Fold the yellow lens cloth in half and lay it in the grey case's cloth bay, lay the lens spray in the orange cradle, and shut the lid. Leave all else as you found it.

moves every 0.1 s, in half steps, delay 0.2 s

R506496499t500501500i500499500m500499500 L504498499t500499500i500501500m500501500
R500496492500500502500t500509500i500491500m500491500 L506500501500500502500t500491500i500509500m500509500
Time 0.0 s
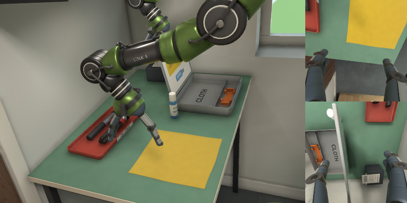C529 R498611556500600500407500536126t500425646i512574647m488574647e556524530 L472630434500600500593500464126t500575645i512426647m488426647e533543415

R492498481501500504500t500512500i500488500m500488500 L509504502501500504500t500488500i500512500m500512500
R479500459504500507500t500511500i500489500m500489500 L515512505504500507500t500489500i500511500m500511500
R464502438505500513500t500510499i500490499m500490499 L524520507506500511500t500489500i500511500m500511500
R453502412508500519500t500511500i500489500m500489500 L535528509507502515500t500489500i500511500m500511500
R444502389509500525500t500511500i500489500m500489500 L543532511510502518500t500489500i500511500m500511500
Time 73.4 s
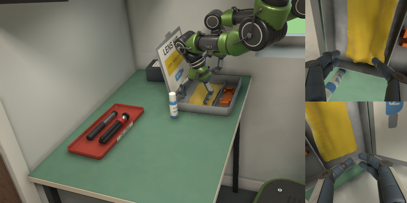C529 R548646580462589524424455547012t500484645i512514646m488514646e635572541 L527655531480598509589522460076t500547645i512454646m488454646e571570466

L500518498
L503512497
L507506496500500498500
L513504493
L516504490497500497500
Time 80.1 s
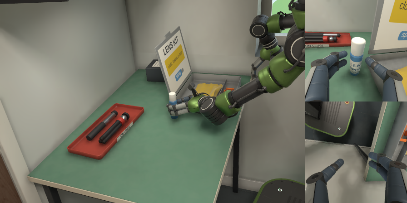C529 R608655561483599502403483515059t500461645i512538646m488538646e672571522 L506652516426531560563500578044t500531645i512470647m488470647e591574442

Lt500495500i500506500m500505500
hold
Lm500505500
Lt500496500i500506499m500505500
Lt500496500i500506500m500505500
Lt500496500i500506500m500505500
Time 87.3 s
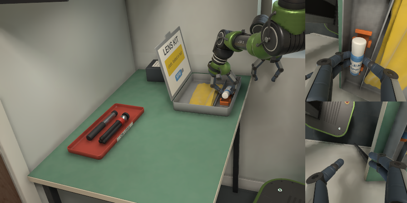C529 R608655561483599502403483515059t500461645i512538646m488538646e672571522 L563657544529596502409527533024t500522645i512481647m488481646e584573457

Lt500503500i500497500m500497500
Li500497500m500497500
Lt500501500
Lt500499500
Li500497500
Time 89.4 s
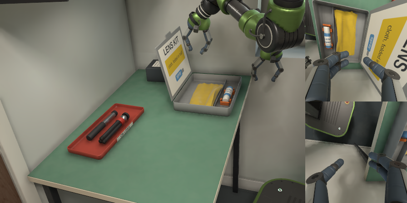C529 R608655561483599502403483515059t500461645i512538646m488538646e672571522 L532608558485598512409482537034t500526645i512475647m488475647e581572463

L404440541506502529500
L415470534504502520500
L434492526
L452502516
L473504508
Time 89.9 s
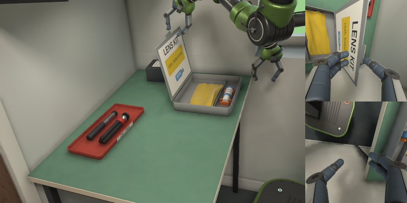C529 R608655561483598502403483515059t500461645i512538646m488538646e673571522 L512591568461590518417457536034t500526645i512475647m488475647e577569472

L488502502
hold
hold
hold
L502508498t500499500i500501500m500501500
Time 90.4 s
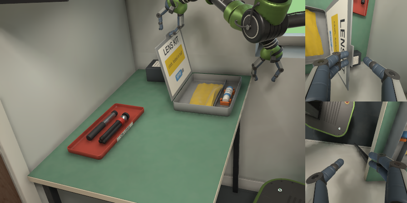C529 R608655561483598502403483515059t500461645i512538646m488538646e673571522 L506591570459589519418455536034t500526645i512475647m488475647e575568475

L503516495t500495499i500505499m500504499
L512528491500500502500t500499500i500502500m500501500
L526534486t500495499i500505499m500505499
L552528475503506503500t500499500i500502500m500502500
L578514465503512503500t500497499i500503499
L605506453503518505500t500502501i500499501m500499501
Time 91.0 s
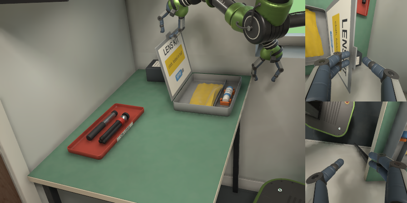C529 R608655561483599502403483515059t500461645i512538646m488538646e673571522 L507595569458589519419455536028t500523645i512478646m488477646e576569473

L625504445503524505500t500497500i500503500m500503500
L638514438503528505500t500493498i500506498m500506498
L644526435503530505500t500500501i500499500m500501500
L642544435503532505500i500498501m500498501
L638560438503532505500
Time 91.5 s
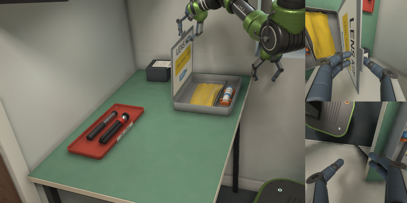C529 R608655561483598502403483515059t500461645i512538646m488538646e673571522 L527598561458587526425451545021t500519644i512481646m488481646e584573456

L629580442503528505500
L619596446505524505500t500501500m500499500
L607614453505518503500
L591626458505512503500
L576630465505506503500
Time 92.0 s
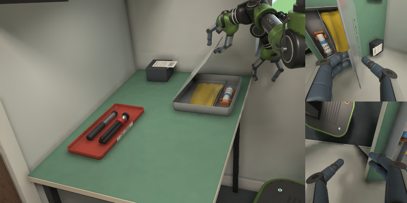C529 R608655561483598502403483515059t500461645i512538646m488538646e672571522 L554610549460585536438447557026t500522646i512479647m488479647e587573433

L562630473505502503500
L549620479505502503500i500500499
L537606484
L528590488502502502500
L521574492502500502500i500501500
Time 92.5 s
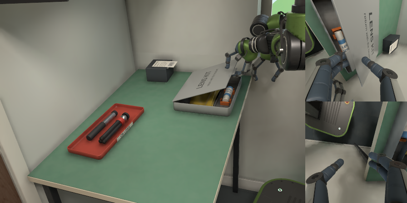C529 R608655561483598502403483515059t500461645i512538646m488538646e672571522 L568635542460582540442443558026t500522646i512479647m488479647e584573429

L513560493i500501500
L507548496
L503536497
L502522500
L502512500500500500500
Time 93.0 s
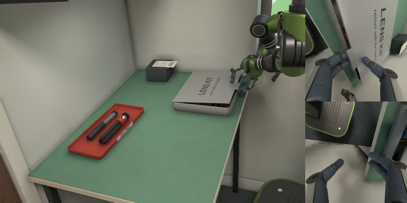C529 R608655561483598502403483515059t500461645i512538646m488538646e672571522 L572650541459581542443441558026t500522646i512479647m488479647e584574435

hold
hold
hold
hold
L500502498
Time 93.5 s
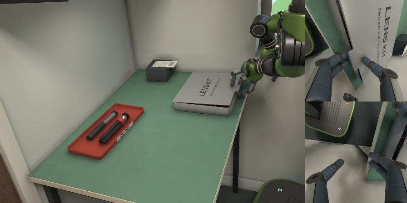C529 R608655561483598502403483515059t500461645i512538646m488538646e672571522 L573653541459581542443441558026t500522646i512479646m488479647e585574436

L500506498
L500512498
L502514498
L502516498
L500518498
L500520500
L498522500t500497499
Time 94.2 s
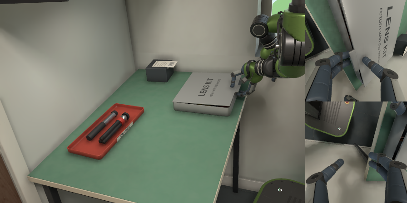C529 R608655561483598502403483515059t500461645i512538646m488538646e672571522 L573655540459581542443441557028t500524646i512479646m488479647e585574437

L498522500
L498520500t500496499
L500520498t500496500
Lt500495500
L498518500t500494500
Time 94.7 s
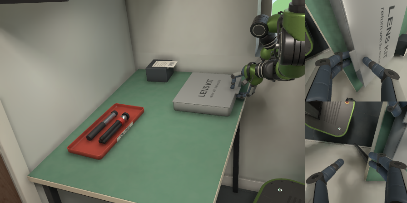C529 R608655560483598502403483515059t500461645i512538646m488538646e672571522 L573657540458580543444440557028t500525645i512479646m488479647e586574439

Lt500493500
Lt500492500
Lt500491500
Lt500497500i500494500m500494500
L498516500t500504500i500488500m500488500
L502512500t500506500
L511502496t500507500
